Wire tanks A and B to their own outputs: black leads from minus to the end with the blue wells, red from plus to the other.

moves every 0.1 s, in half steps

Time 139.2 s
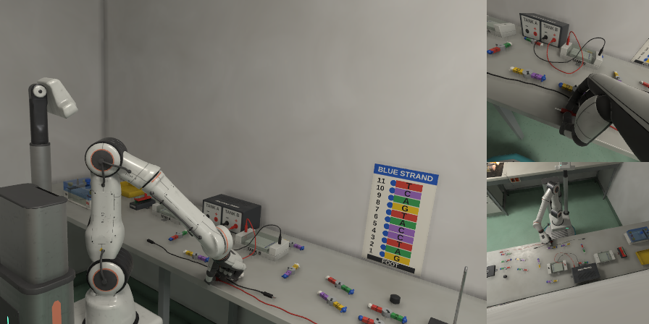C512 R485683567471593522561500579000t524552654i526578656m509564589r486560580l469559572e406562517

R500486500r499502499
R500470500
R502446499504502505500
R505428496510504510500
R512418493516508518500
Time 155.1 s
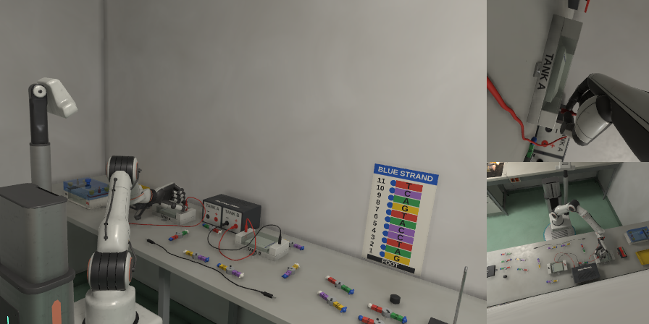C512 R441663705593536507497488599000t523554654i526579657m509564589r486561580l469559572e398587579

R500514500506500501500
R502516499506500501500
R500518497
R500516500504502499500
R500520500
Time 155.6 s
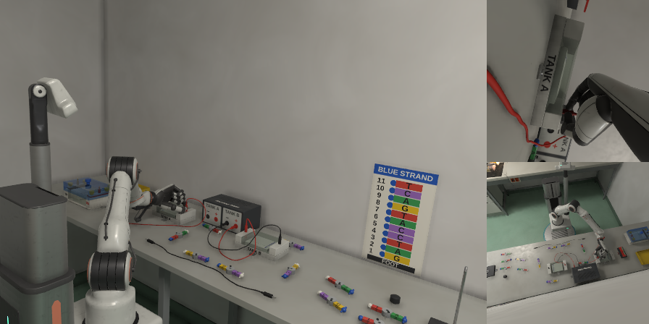C512 R441665705593535509497483599000t522553654i526579657m509564589r486561580l469559572e398588580

R499524498503500500500
R499524498
R502522499
hold
hold
R502508499t505515493i503484491
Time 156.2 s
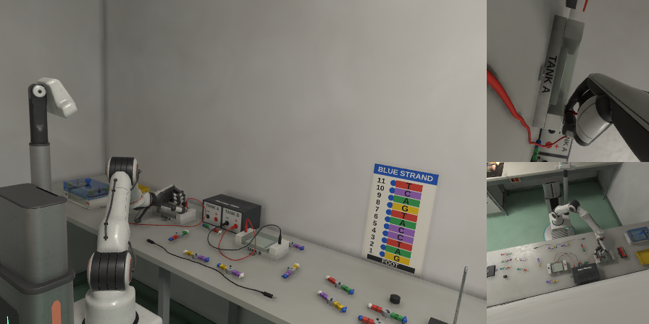C512 R441665705593536509497481598000t519554654i526579657m509564589r486561580l469559572e398588580

R502496499t501500500i500499500
R499492498t500499500i500501500
Rt500498500i500502500
R498494497502500499500t500499499i500502499
R493492498t500498499i500503499
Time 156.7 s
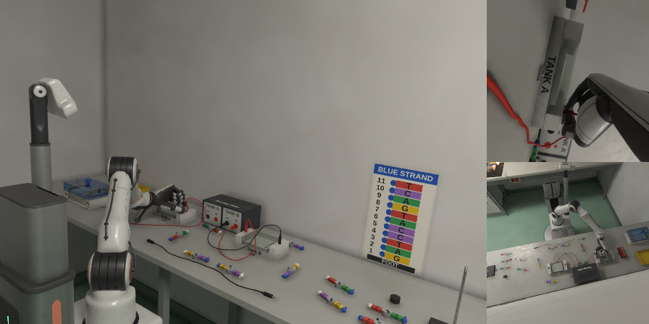C512 R440665706593535509497482598000t519551654i526581657m509564589r486561580l469559572e398588580

R482486496501500504500t502491500i499509500m500498506r500499502l501498504
R472476497500500513500t504492501i499509500m500497510r500497509
R462456497499504521500m500498512r500499507l501497508
R460438498498506530500m500500509r500499504l500499505
R468430497499506534500t502499500m500501506r500498505l500499503
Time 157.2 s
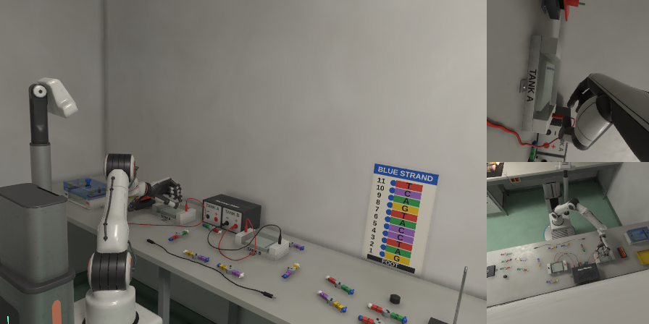C512 R432657705587549506502483598012t523543655i525591657m509561601r486559587l469556579e396584575

R475428497498506537500t501500500l501500502
R472434494498502540500m500500502r500499504l501500502
R465438491500498538500r500500503l501500502
R456444489498494537500r500501502l500500503
R450450488497490538500
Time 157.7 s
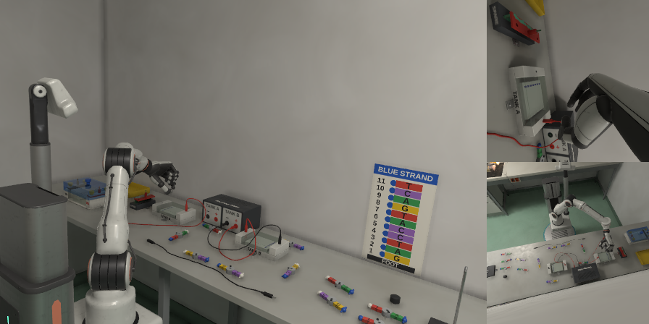C512 R421641704565576504508487599012t524543655i525591657m509561605r486557593l469556583e399577567

R448456485498488537500l501500502
R446464483498488537500
R444472480497486535500
R443480479496484536500
R440498476494482535500
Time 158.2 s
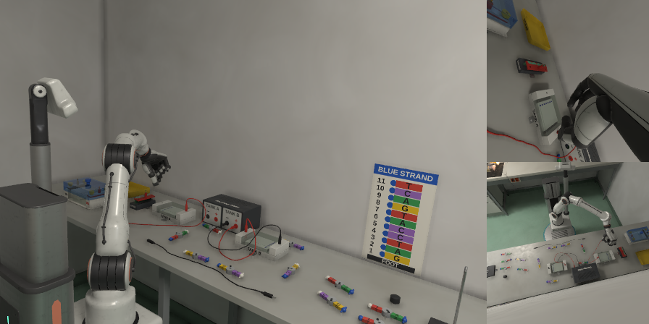C512 R404633700536593509499491600012t524543655i525591657m509561605r486557594l470556584e402572559

R441516473491484535500
R448534472491486535500
R455548472490488536500
R461556472490490536500
R465562471491492537500
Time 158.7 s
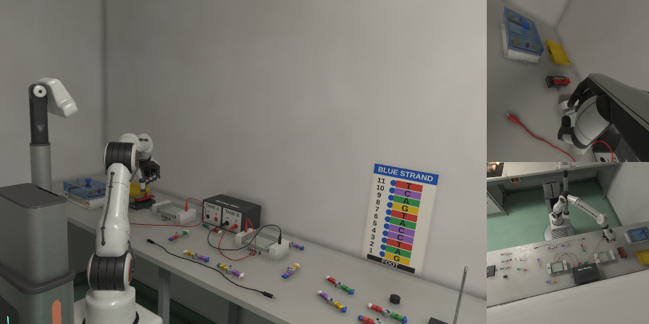C512 R388643693505600504487497599012t524543655i525591657m509561605r486557594l470556584e404570556

R472566474491496537500
R475568474490498536500
R476572473491500535500
R479570473493504533500
R486556478494506525500
